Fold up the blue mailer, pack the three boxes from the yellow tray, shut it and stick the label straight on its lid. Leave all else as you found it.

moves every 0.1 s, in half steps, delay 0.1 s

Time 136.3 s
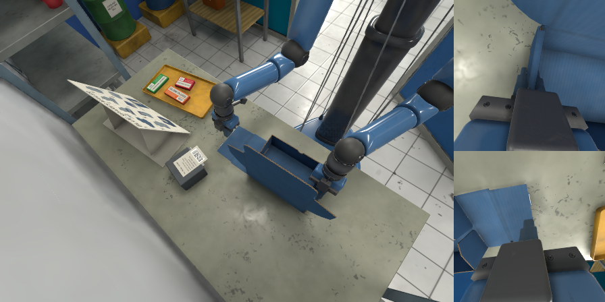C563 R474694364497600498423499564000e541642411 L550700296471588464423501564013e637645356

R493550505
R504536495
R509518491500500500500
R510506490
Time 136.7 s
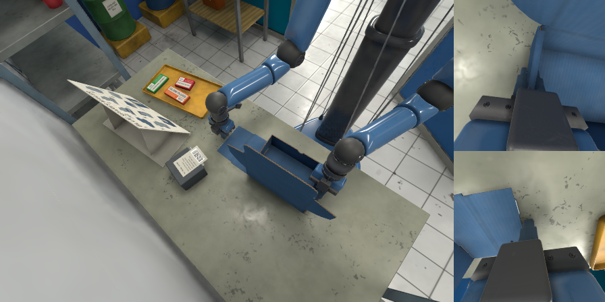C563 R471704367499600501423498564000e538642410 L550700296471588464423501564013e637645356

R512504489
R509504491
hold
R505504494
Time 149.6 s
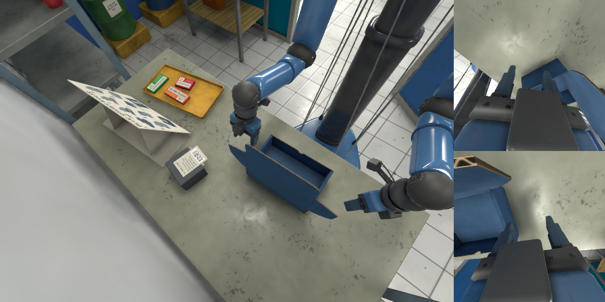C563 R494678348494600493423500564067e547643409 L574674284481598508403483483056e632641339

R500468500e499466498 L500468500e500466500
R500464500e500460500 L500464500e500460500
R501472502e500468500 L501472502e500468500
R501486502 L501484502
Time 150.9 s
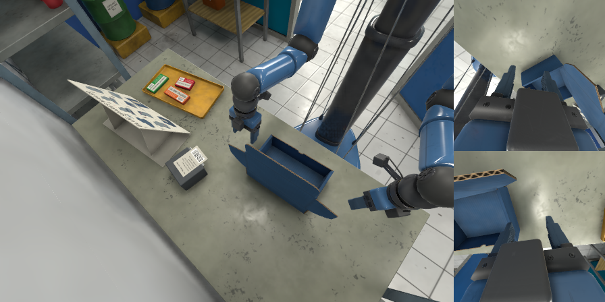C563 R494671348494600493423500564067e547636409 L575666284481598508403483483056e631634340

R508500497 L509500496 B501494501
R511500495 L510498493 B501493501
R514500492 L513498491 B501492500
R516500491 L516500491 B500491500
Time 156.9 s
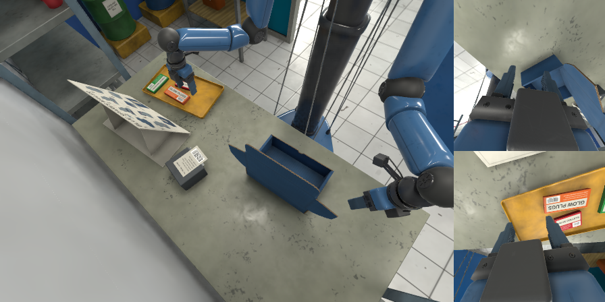C563 R433675414498600497420500560067e507637441 L574666284481598508403482483056e604632353

R426504579
R423504578503500500500
R425504577504500499500
R426504579504498499500
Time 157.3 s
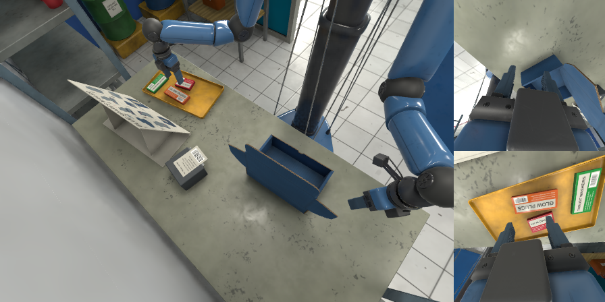C563 R417677431499600498420501560067e495634443 L574666284481598508403482483056e604632353

R426506579
R428514578
R432524574503498500500
R443542562
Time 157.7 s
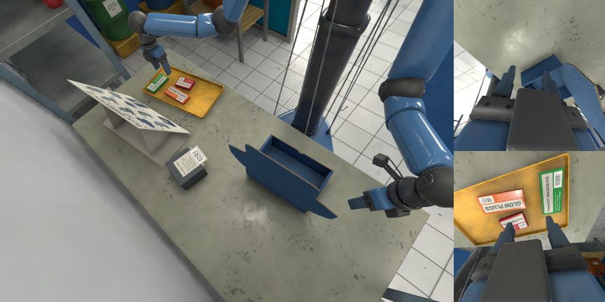C563 R400679448500600499419500559067e480627448 L574666284481598508403482483056e604632353

R455554547
R470544531
R484526516
R493510505
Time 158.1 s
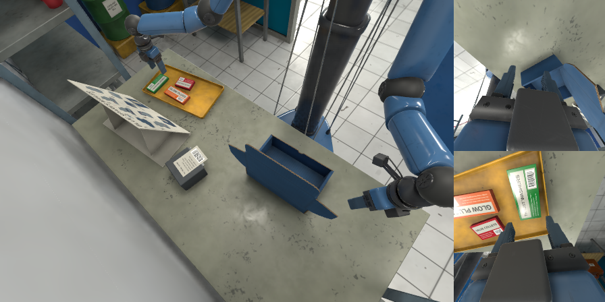C563 R390689460501600500419500558067e469620452 L574666284481598508403482483056e604632353

hold
hold
hold
R500514493
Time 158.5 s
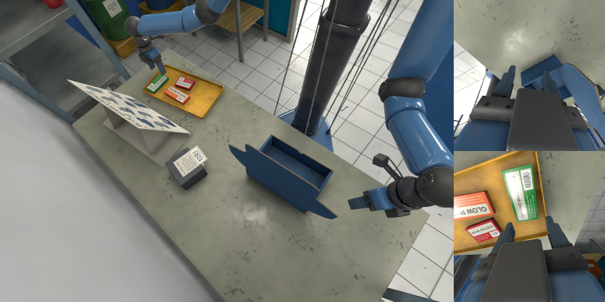C563 R390690460500600500419500558067e468619452 L574666284481598508403482483056e604632353

R500528483498502501500
R501534480
R500534483499502498500
R500532490
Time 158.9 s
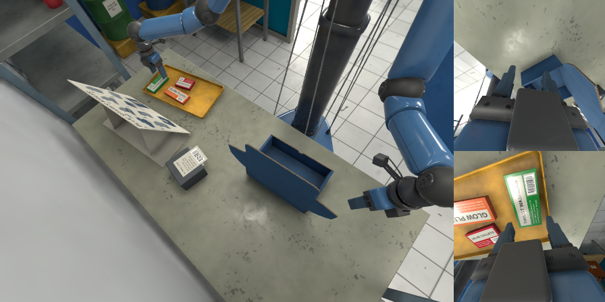C563 R390695457500600500419500559067e468619451 L574666284481598508403482483056e604632353

R500530497
R500524500
R500520500
hold
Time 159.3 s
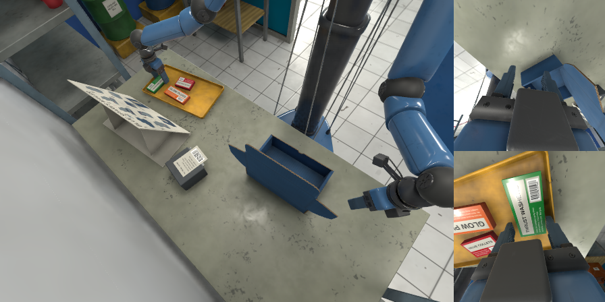C563 R390702456501600500420501559067e464616451 L574666284481598508403482483056e604632353

R500502500
hold
R501500502500500500497
hold
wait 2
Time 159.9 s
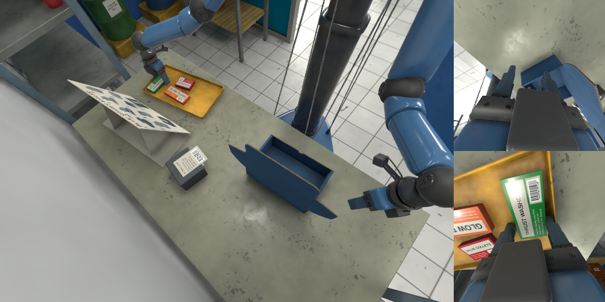C563 R390703456500600500420501559067e464616451 L574666284481598508403482483056e604632353

hold
R502498499500500500497
hold
R500500500500500500497
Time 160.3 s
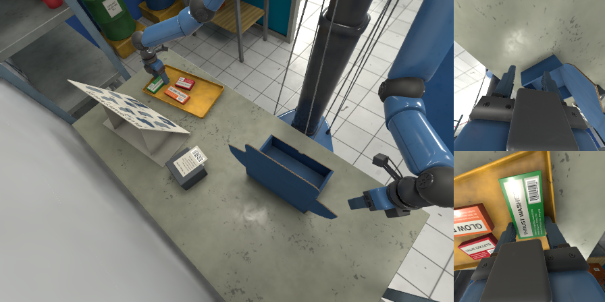C563 R390703456500600500420501559061e464616451 L574666284481598508403482483056e604632353

hold
R500500500500500500497
hold
hold
hold
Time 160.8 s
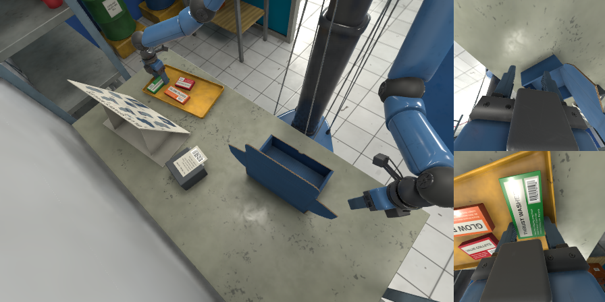C563 R390703456500600500420501559057e464616451 L574666284481598508403482483056e604632353

hold
R500484500
R500464500
R500434500
R505410497
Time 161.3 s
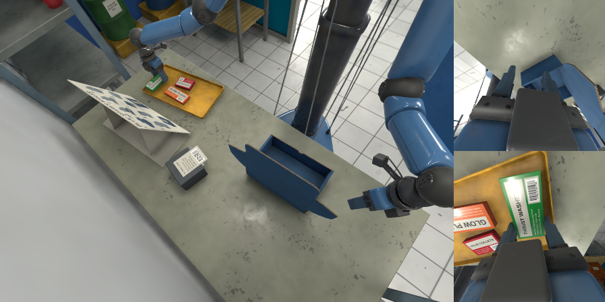C563 R390698456500600500420501559057e466617451 L574666284481598508403483483056e604632353

R522406479
R543420460500500500500
R562452442
R576480427
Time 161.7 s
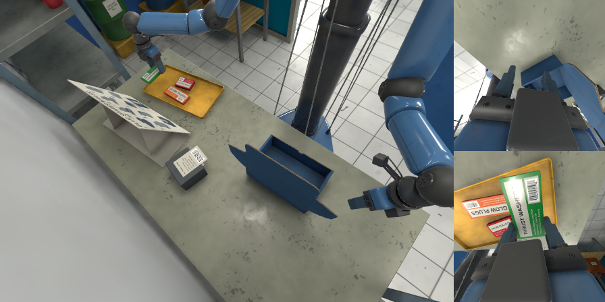C563 R396679450499600500420500560057e474624449 L574666284481598508403483483056e604632353

R582496423
R581500424
R582502425499502498500
R584502424
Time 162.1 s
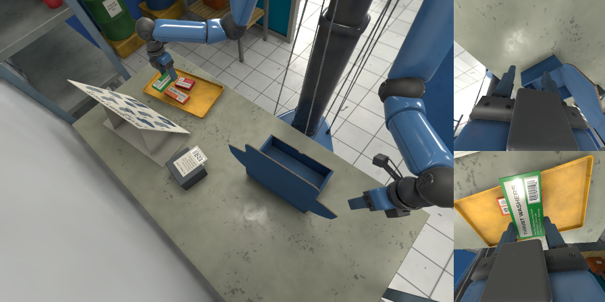C563 R413678434500600500420500560057e490632444 L574666284481598508403483483056e604632353

R582502423
R581500424
R581500424
R581500424
